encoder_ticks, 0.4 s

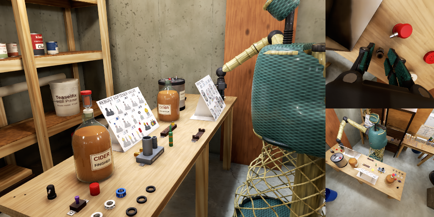R joints 136 56 15 102 -68 -55 -17, 684 -525 46, -1 0 -100, 64 -77 -1, 38. Torso joints 563. Base. Camera -308 1374 564, 64 -72 -27, -76 -65 -4
3600,2680,2222,3203,1271,1422,1850,38,563,0,0,2048

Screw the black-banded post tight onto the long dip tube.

3592,2679,2222,3202,1269,1430,1852,38,562,0,0,2048
